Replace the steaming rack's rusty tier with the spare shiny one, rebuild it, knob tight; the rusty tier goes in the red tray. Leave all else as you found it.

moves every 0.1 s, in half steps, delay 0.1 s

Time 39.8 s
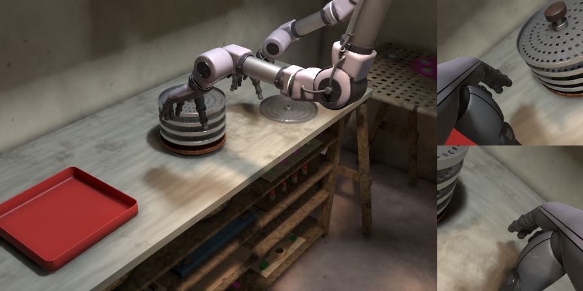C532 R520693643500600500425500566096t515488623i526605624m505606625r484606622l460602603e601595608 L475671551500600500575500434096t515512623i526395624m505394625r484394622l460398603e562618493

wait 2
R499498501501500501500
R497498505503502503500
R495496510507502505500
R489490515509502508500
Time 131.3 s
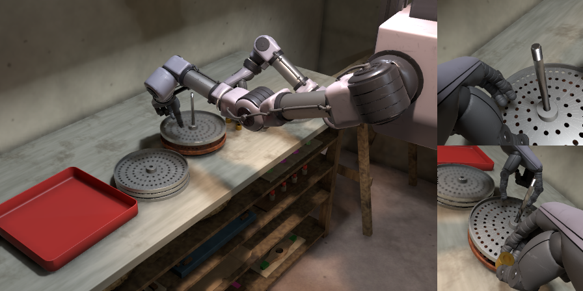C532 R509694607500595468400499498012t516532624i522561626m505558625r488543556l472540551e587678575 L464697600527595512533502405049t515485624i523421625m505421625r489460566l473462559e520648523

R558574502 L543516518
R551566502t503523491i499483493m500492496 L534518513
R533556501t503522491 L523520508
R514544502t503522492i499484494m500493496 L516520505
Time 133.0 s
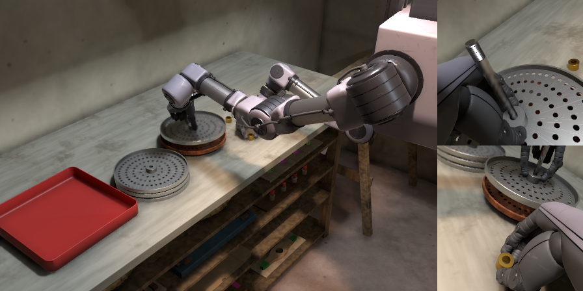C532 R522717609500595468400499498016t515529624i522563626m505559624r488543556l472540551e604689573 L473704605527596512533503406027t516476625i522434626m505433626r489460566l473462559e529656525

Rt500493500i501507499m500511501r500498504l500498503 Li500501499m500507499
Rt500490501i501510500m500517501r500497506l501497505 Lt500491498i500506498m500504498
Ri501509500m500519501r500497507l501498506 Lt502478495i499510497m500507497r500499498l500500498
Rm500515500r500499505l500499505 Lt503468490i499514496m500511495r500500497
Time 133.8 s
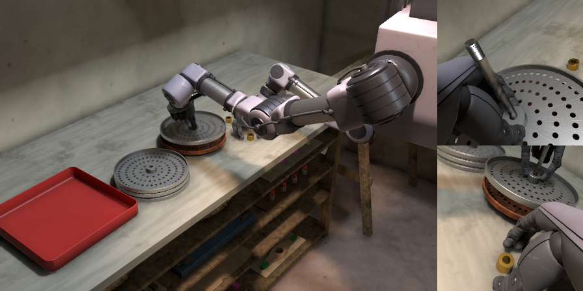C532 R522717608500595468400499498045t515519625i523575626m505582624r489540565l473537559e604689573 L474704605527596512533503406022t515473624i522435625m505436625r489460562l473462556e529656525

Rm500497501 Lr500500497l500500498
Rm500496501
Rm500495501 L502502496r500499497l500499498
Rm500494501 L502484496
Rm500494500 L502460499
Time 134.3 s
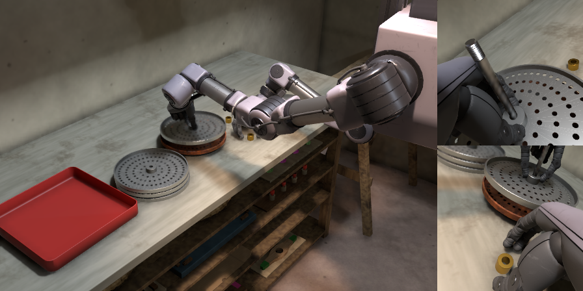C532 R522717609499595468400499498043t515519625i523575626m505580626r489540566l473538559e604689573 L474704605527596512533503406022t515473624i522435625m505436625r489460559l473462554e529656525

Rm500494500 L500428500t504475491i499516495m500512495r500499498l500499498
L499408498t505477492i499515495m500511495
Rm500496500 L500398500t505479494i499514496m500510496r500499499
Rm500497499 L500400500t505476492i499516495m500511495r500499499l500499499
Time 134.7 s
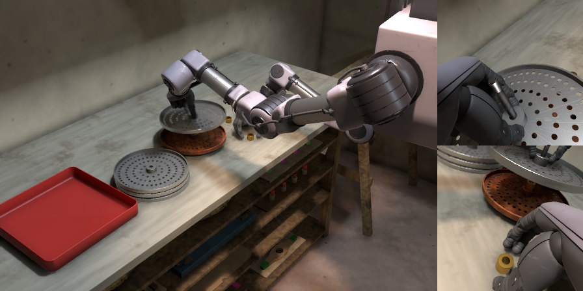C532 R522717609499595468400499498041t515519625i523575626m505575626r489540566l473538559e604689573 L474691605527596512533503406023t514473624i522435626m505436625r488458556l472461552e530655527

L500410500t504473490i499517494m500512495r500499500
R502500499 L500426500t503472490i498518494
R500486500 L500446500
R494470502m500501500 L498464497
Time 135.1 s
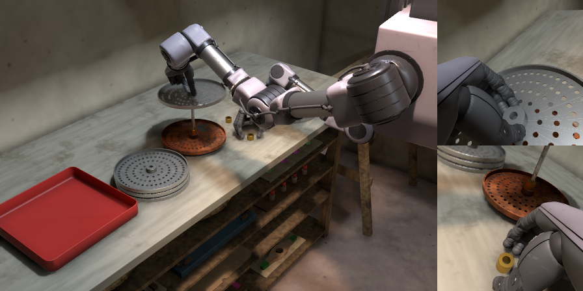C532 R522717608500595468400499498040t515519625i523575626m505572625r489540566l473538559e604689573 L474671605527596512533503406022t515473624i522435626m505436625r488457556l472460551e528649529

R479460505m500502501 L488478479
R463460510 L477492458
R443464514m500502500 L465498434
R431470518 L456500418
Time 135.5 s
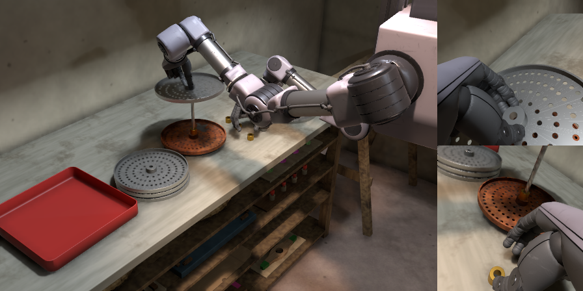C532 R518710610500595468400499498040t515519625i523575626m505574626r489540566l473538559e599686575 L472666600527596512533503406022t515473624i522435626m505436625r488457556l472460551e526649527

R422476519 L450500410
R418482523 L450504408
R418486523 L452524414
R419488521 L457548423t505472490
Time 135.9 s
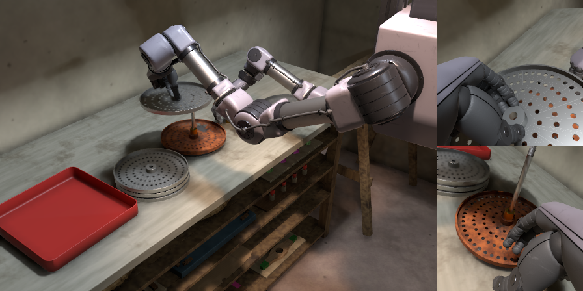C532 R502704613500595467400500498041t515519625i523575626m505575625r489540566l473538559e585675581 L462666581527596512533503406022t515473624i522435626m505436625r488457556l472460551e518655516

R419488521 L463564428
R420488519 L465572431
R431492500 L464572437
R443500482 L464574437
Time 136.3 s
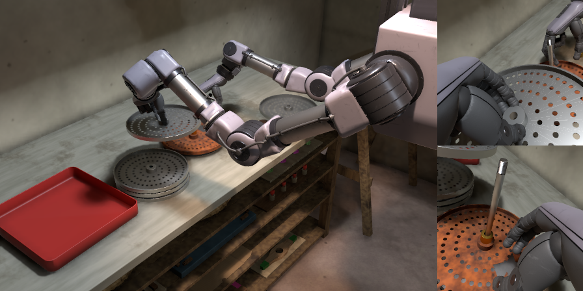C532 R484702617501594467400500498041t515519625i523575626m505575625r489540566l473538559e572658588 L454679565527596512533503405022t515473624i522435626m505436625r488457556l472460551e514662502

R457510464 L468574435
R472514454 L469570441
R486520453 L479558461
R496524464 L490544483
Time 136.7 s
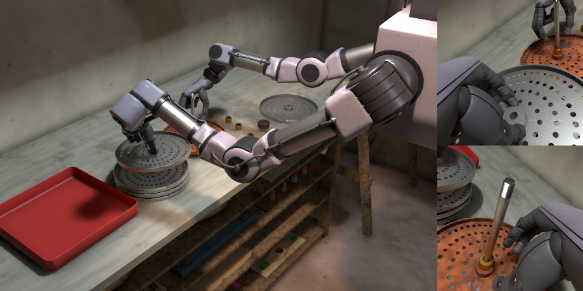C532 R474703610500595467400500498041t515519625i523575626m505575625r489540566l473538559e566649586 L447696551527595512532502405022t515473624i522435626m505436625r488457556l472460551e512666491

R500526480 L498538497
R501526494 L500532500
R500516500 L500516500
L500506500
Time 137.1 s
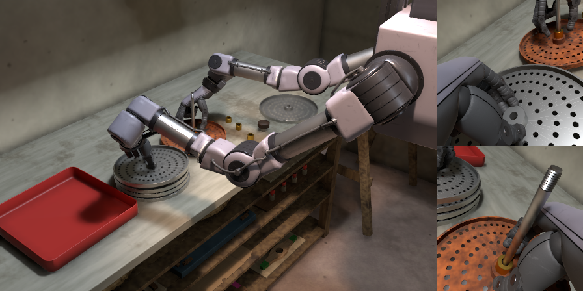C532 R474708605500595468400499498041t515519625i523575626m505575625r489540566l473538559e566652582 L445704549527595512533503405022t516473624i522435626m505436625r488457556l472460551e512667489

R500500500
hold
Rt500503499i500497499m500499500 Lt503478493i499513496m500508497
Rt500506499i499493499m500495500 Lt501492498i500505499m500503499
R499502498t500509500i499490500m500492500 L502504499t500501500i500499500m500499500
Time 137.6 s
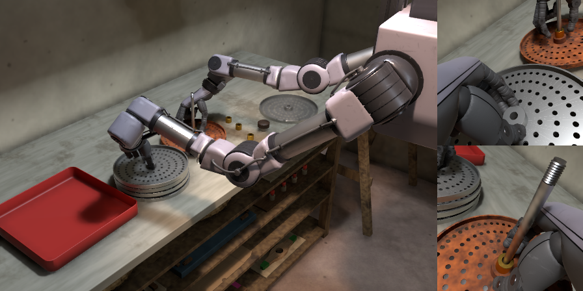C532 R474709605500595468400499498040t515519625i523574626m505575625r489540566l473538559e566652583 L445704549527596512533503405023t516474624i522435626m505437625r488457556l472460551e512667489

Rt500511500i499489500m500489500
Rt500510500i499489500m500489500 Li500499500
Rt500509500i500495500m500495500 Lt500500499i500499500m500498501
Rt501498500i500496500m500495500 Lt500502500i500497500m500495501
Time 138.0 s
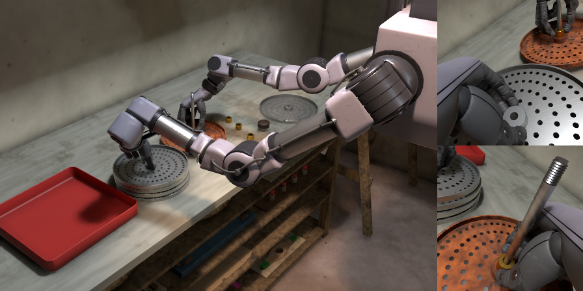C532 R474709605500595468400499498018t514529625i522562625m505563625r489540566l473538559e566652583 L445705549527596512533503406026t516476625i522434626m505436624r488457556l472460551e512667489

Rt501505498i500496499m500498499 Lt500505500i501493500m500490501r500501503l500501502
Rt502516495i499491497m500493497r500500498l500500498 Lt500508500i501491500m500485501r500502506l500501504
Rt503527490i499487495m500490495r500500497 Lt500508500i501490500m500481501r500503507l500501505
Rt504528489i499486494m500490495l500500497 Lm500483501r500501506l500501505
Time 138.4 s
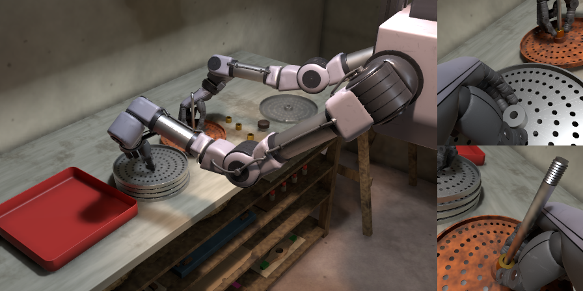C532 R474709605500595468400499498015t514530624i522560626m505559624r489540565l473538559e566652583 L445705548527596512533503406037t516480624i523427626m505430624r488458559l472461552e512667489

Rt504529489i499485494m500489495r500500497 Lt499503500m500487501r500500504l500501504
R500498500t503520494i499489496m500493497r500500497l500500498 L503500500r500500503l500501504
R500482500t503522492i499487495m500491496l500500498 L503490500m500497501
R500462500t504520494i499489497m500493497r500500497l500500498 L502478503m500500501
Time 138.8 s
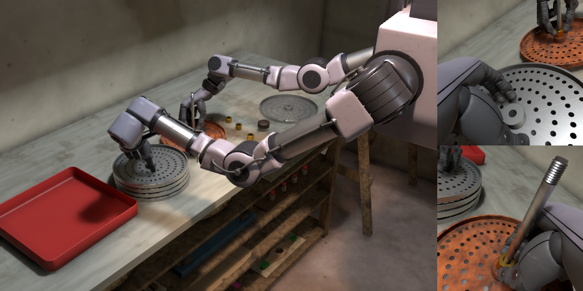C532 R474709605500595468400499498013t514531624i522560625m505558624r489540561l473538556e566652582 L445705549527596512533503406053t515485624i523421626m505414625r489460565l473462558e512667489

R500438500i499489496l500501498 L502472513m500506500
R500424500t504519494i499488496r500501497l500501498 L505476524t500499500m500508500
R500414500t504522492i499486495m500491496l500501498 L511484536
R499408498t504525490i499485494m500490495l500501498 L515488548m500504500
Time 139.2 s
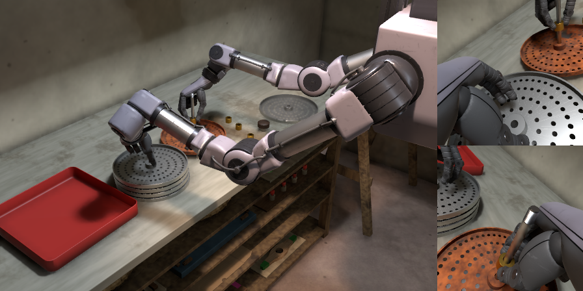C532 R474697605500595468400499498013t514531624i522560626m505559625r488540558l473538553e567653581 L446700551527596512533503406052t515486624i523421626m505417626r489460566l473462560e512666491

R500408500t504527489i499484493m500488494r500501499 L515494555
R500414500l500501499 L517498557
R499428498r500501499l500501499 L518498559
R499442498r500501499 L518500559
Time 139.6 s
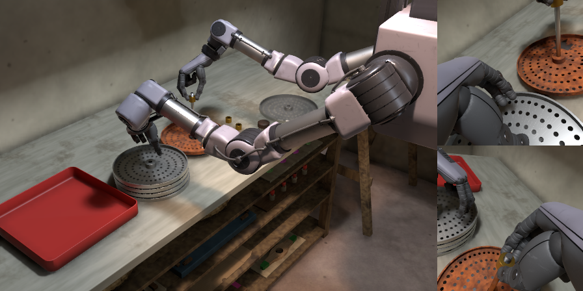C532 R474677605500595468400499498012t514532624i522560625m505558625r488542556l472539551e564649581 L449698563527595512533503405049t515485624i523421626m505421626r489460566l473462560e514664500

R499456498 L519500560
R501470504498502501500 L518500559
R508488521498506501500t505523492i499485495m500490495 L519502560
R518504542500512500500t504518494i499487496m500492496 L519504560
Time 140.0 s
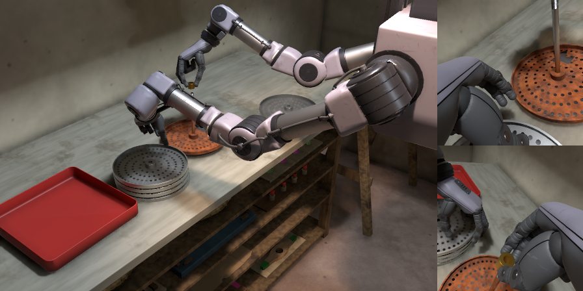C532 R474667605499595468400499499012t514532624i522561625m505558625r488543556l472540551e563646582 L453698576527595512533502405049t515485624i523421626m505421626r489460566l473462560e516659509

R526526560499520498500 L519506560
R530548572499524498500 L518510559
R528564569500520500500 L518516556
R526578563500520500500 L521520554
